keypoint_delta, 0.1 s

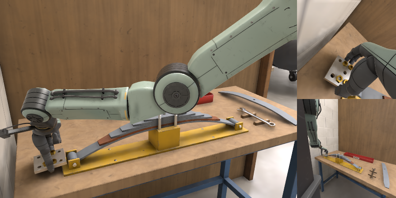R -318 475 724, 9 99 6, -40 -2 92, 82, tips 20 5 149, 31 106 150, 9 106 150, -14 52 67. Base. Camera 516, 0 35 94, 100 0 0

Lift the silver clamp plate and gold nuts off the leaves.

R502513501491500513503500487t501527498i499485500m500488499r500500500 B500500500
